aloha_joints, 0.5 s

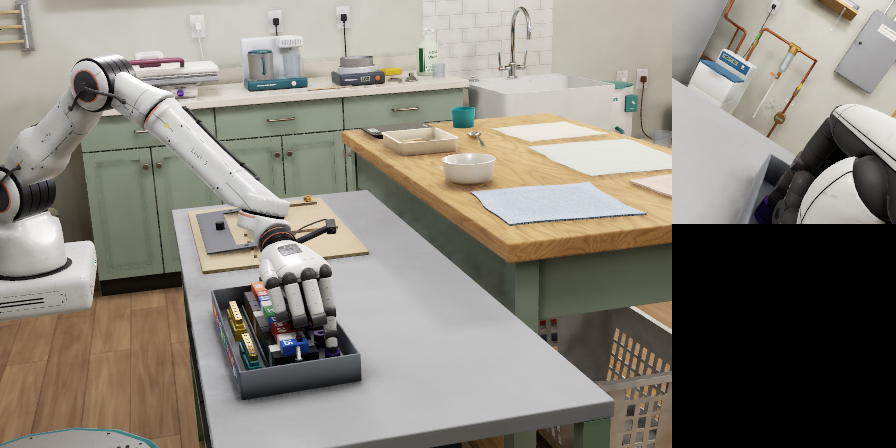R joints 40 44 86 -110 43 118, 589 -627 41, 13 -44 -89, 5 -89 45, 0, tips 30 62 114, 24 69 177, 9 62 105, -14 57 94, -32 55 85. Torso joints 405. Base. Camera 339 -1883 605, 20 94 -27, 97 -23 -5
[0.705, 0.764, 1.501, -1.927, 0.745, 2.052, 0.00, 0.030, 0.062, 0.114, 0.024, 0.069, 0.177, 0.009, 0.062, 0.105, -0.014, 0.057, 0.094, -0.032, 0.055, 0.085, 0.405, 0.000, 0.000, 0.000]

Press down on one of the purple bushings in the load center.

[0.662, 0.679, 1.595, -1.898, 0.777, 2.033, 0.00, 0.030, 0.062, 0.114, 0.025, 0.067, 0.177, 0.009, 0.061, 0.106, -0.014, 0.057, 0.094, -0.031, 0.056, 0.085, 0.405, 0.000, 0.000, 0.000]
